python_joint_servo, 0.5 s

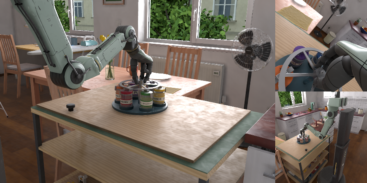R joints -5 17 102 -3 -81 4, 672 61 146, 0 0 -100, 100 1 0, 26, tips 19 32 148, 31 75 151, 8 78 150, -14 52 67. Torso joints 772. Base. Camera -305 -811 457, 71 65 -27, 67 -74 1
arm.servo_j([-0.088, 0.290, 1.772, -0.050, -1.417, 0.070])
arm.gripper.move(0.026)
arm.move_thumb(0.019, 0.032, 0.148)
arm.move_index(0.031, 0.075, 0.151)
arm.move_middle(0.008, 0.078, 0.150)
arm.move_ring(-0.014, 0.052, 0.067)
torso.move(0.772)
base.move(0.000, 0.000, 0.000)

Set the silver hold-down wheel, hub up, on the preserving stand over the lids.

arm.servo_j([-0.089, 0.289, 1.769, -0.051, -1.415, 0.070])
arm.gripper.move(0.050)
arm.move_thumb(0.020, 0.018, 0.148)
arm.move_index(0.031, 0.090, 0.150)
arm.move_middle(0.008, 0.090, 0.150)
arm.move_ring(-0.014, 0.051, 0.073)
